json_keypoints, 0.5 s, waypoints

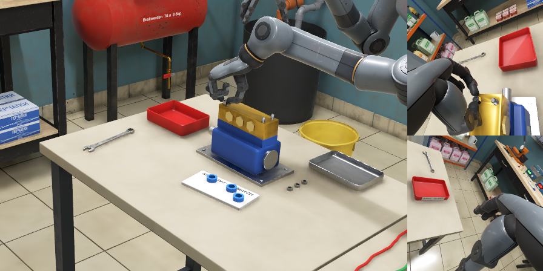R 480 -174 263, 0 0 -100, 100 0 0, 96, tips 17 -13 122, 29 106 123, 6 107 125, -18 107 121. L 591 189 145, -2 -1 -100, -98 20 1, 1, tips 15 -33 108, 25 -57 109, 6 -44 66, -13 -41 59. Base. Camera 633 1745 787, 0 -90 -43, -100 -3 5
{"right": {"points": [480.3, -174.3, 382.8, 422.1, -174.3, 262.9, 538.1, -174.3, 262.8], "thumb": [16.9, -12.7, 121.9], "index": [29.1, 106.0, 123.5], "middle": [5.6, 107.0, 124.6], "ring": [-18.0, 106.8, 121.1]}, "left": {"points": [592.5, 190.1, 265.2, 580.4, 191.3, 145.4, 600.8, 187.1, 145.1], "thumb": [14.7, -33.2, 107.7], "index": [24.9, -57.3, 109.1], "middle": [5.6, -43.9, 66.3], "ring": [-13.3, -40.9, 58.5]}, "base": [0.0, 0.0, 0.000]}

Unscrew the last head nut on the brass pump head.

{"right": {"points": [480.0, -174.5, 382.9, 421.9, -174.5, 262.9, 537.9, -174.5, 262.9]}, "left": {"points": [590.3, 189.8, 265.2, 576.0, 188.9, 145.3, 602.1, 189.9, 145.0], "thumb": [14.9, -30.0, 107.7], "index": [24.9, -60.4, 109.0], "middle": [5.6, -43.8, 68.2], "ring": [-13.3, -40.6, 60.2]}, "base": [-0.1, 0.1, 0.000]}
